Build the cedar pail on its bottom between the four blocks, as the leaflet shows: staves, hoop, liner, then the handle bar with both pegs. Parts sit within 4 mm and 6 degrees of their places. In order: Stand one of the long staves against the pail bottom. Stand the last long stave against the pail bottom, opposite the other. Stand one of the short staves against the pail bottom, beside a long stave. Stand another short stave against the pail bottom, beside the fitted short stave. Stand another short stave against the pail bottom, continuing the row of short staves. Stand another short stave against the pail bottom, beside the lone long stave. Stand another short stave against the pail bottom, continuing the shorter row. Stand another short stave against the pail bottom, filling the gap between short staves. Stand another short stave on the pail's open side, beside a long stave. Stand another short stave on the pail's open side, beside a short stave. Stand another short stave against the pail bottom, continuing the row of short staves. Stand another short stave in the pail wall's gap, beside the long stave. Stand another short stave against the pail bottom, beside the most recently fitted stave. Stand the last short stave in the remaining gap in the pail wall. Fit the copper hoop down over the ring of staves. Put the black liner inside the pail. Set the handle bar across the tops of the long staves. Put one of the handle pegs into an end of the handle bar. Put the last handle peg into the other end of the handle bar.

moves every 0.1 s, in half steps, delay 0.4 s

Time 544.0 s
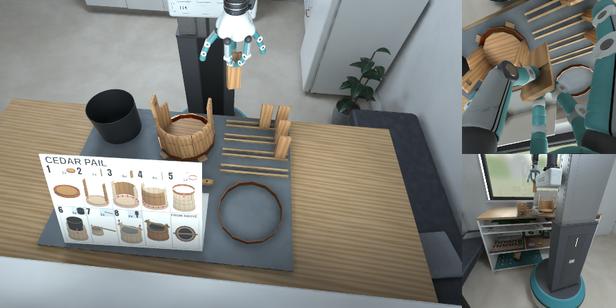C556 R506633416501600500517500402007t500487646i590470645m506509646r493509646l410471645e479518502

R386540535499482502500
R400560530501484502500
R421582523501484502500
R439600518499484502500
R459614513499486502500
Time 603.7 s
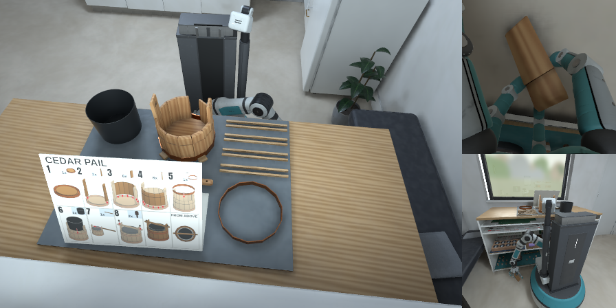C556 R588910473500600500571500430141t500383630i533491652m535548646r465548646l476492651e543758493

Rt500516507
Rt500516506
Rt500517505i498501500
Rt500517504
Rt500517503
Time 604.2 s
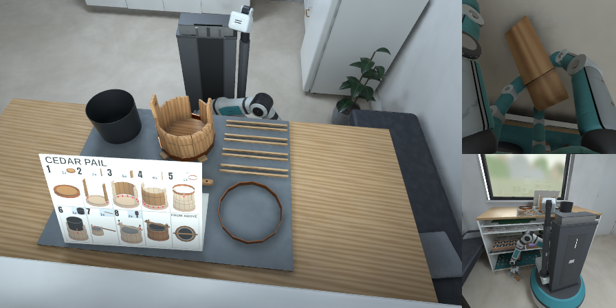C556 R588910473500600500571500430128t500401643i533492652m535548646r465548646l476492651e543758493

hold
hold
hold
Rt500517500
Rt500517500
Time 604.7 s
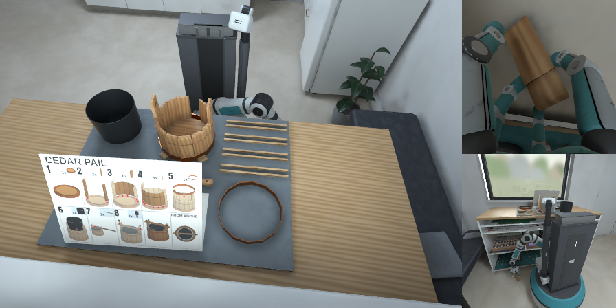C556 R588910473500600500571500430110t500429651i533492653m535548646r465548646l476492651e543758493

Rt500517499i498501500
Rt500517498
Rt500517497
Rt500516496
Rt500512496
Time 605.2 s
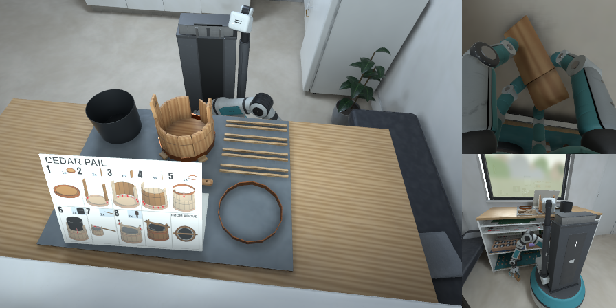C556 R588910473500600500571500430098t500447652i533492653m535548646r465548646l476492651e543758493

hold
hold
Rm496495501r504495501
Ri498501500m498497502r502497502
Rm498497502r502497502l503500499
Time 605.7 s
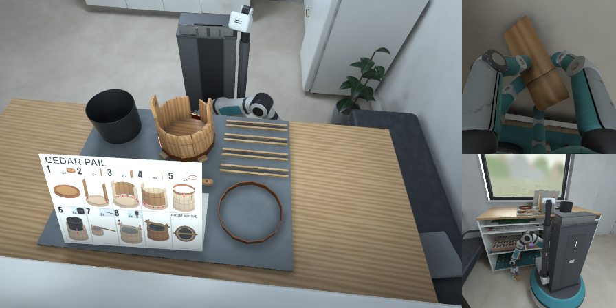C556 R588910473500600500571500430081t500472647i534493653m535548646r465548646l476492651e543758493

Rm498497502r502497502
hold
Rm498497501r502497501
Rm498497501r502497501
Rm498497501r502497501
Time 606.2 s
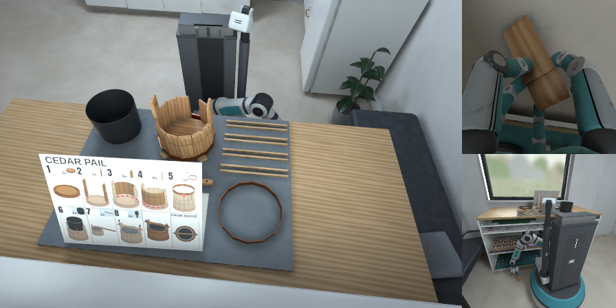C556 R588910473500600500571500430075t500474646i534494654m533545648r467545648l476492651e543758493

hold
hold
hold
Rm496495499r503495499
Rm497497501r502497501
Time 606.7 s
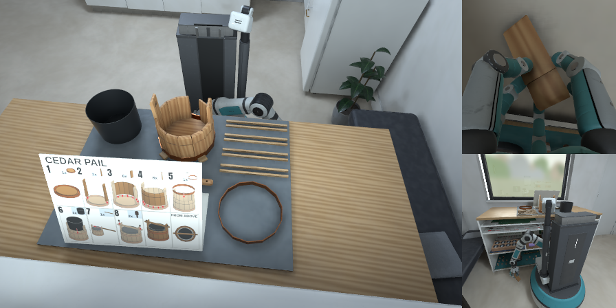C556 R588910473500600500571500430068t500474646i534494654m530540650r471540650l476492651e543758493

Ri498501500r502497501
Rm498497501r503497501l503500499
Rm498497501r503497501
Rm498497501r503497501
Rt500501500m498497501r503496501
Rt500503498m497496500r503495500
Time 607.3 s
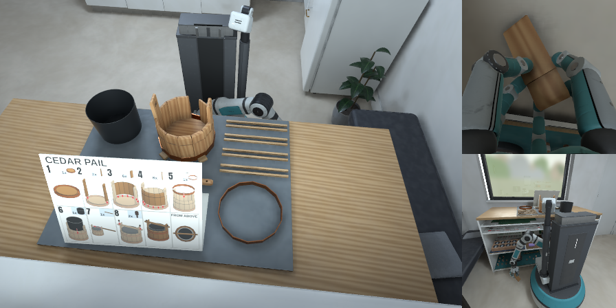C556 R588910473500600500571500430062t500474646i534494654m527537651r473537651l477492651e543758493

hold
hold
hold
Rt500502498m494492498r505493498
Ri498501500m496495499r504494499
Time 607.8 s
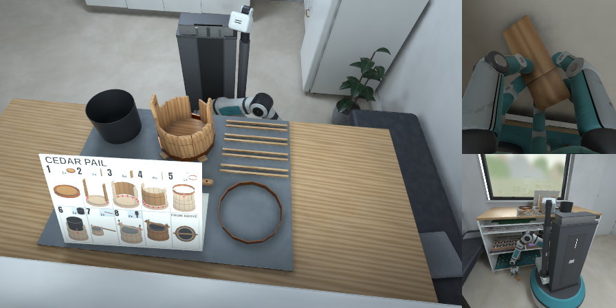C556 R588910473500600500571500430052t500476645i534494654m523532652r477531652l477492651e543759493

Rt500502498m496495499r504495499l503500499
Rm497496499r504495499
Rt500500501m497496500r504495499
Rt500498502m497496500r504495499
Rt500497503m497495499r504495499
hold
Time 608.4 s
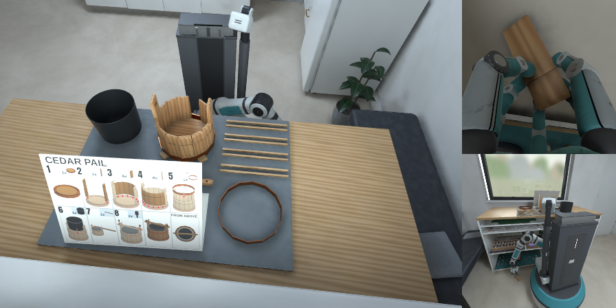C556 R588910473500600500571500430039t500479642i534495654m518525650r482524650l477491651e543758493

hold
hold
Rt500498501m495494497r503495498
Ri498501500m496495499r504494498
Rt500498501r504494498l503500499
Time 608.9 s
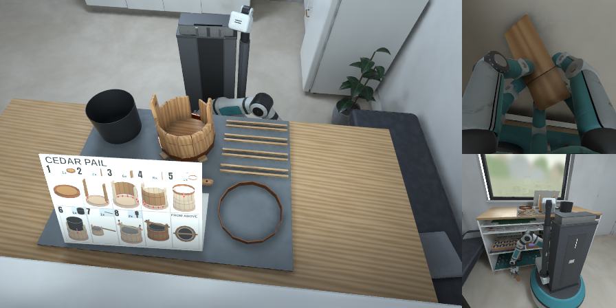C556 R588910473500600500571500430030t500476645i534495654m515520649r488517649l478491650e543758493

Rm497496499r504495498
Rm496495498r504494497
Rm496494497r504494496
Ri498501500m496494497r505494496
hold
